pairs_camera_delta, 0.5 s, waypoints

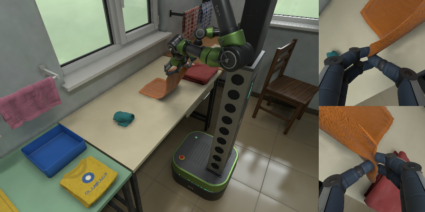R 181 -291 1365, -39 50 77, -15 -86 49, 1, tips 0 -6 141, 12 11 146, -12 12 146. L 60 -204 1191, -42 48 77, 90 13 41, 0, tips 0 2 141, 12 -8 145, -12 -2 143. Base. Camera 979, -3 -78 -62

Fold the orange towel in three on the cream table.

R: position x=+43 y=+65 z=+16 rotation rx=-4.5 ry=+4.2 rz=-5.1 grip=-1 thumb thumb_x=+0 thumb_y=+17 thumb_z=-9 index index_x=+0 index_y=-18 index_z=-9 middle middle_x=+0 middle_y=-19 middle_z=-9 | L: position x=+45 y=+68 z=+15 rotation rx=-4.6 ry=+4.3 rz=-5.0 thumb thumb_x=+0 thumb_y=-16 thumb_z=-9 index index_x=+0 index_y=+18 index_z=-9 middle middle_x=+0 middle_y=+11 middle_z=-6 | base forward=+0 left=+0 turn_left=+0.0
